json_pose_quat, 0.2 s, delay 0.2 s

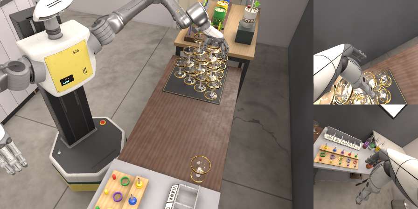R 495 -416 402, 0 0 -100, 100 0 0, 104, tips 9 -10 133, 25 112 135, 7 113 135, -11 113 131. L 564 565 312, -1 1 -100, -85 -53 0, 102, tips 9 8 134, 25 -110 136, 7 -109 136, -11 -43 71. Base. Camera 1100 -405 1043, -48 50 -72, 72 69 0
{"right": {"position": [0.495, -0.416, 0.402], "rotation": [0.000, 0.707, 0.707, 0.000], "gripper": 0.104, "thumb": [0.009, -0.010, 0.133], "index": [0.025, 0.112, 0.135], "middle": [0.007, 0.113, 0.135], "ring": [-0.011, 0.113, 0.131]}, "left": {"position": [0.564, 0.565, 0.312], "rotation": [0.001, -0.873, 0.487, 0.007], "gripper": 0.102, "thumb": [0.009, 0.008, 0.134], "index": [0.025, -0.110, 0.136], "middle": [0.007, -0.109, 0.136], "ring": [-0.011, -0.043, 0.071]}, "base": [0.000, 0.000, 0.000]}

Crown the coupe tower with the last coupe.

{"left": {"position": [0.617, 0.482, 0.280], "rotation": [0.000, -0.837, 0.548, 0.002], "gripper": 0.101, "middle": [0.007, -0.110, 0.136], "ring": [-0.011, -0.044, 0.070]}}
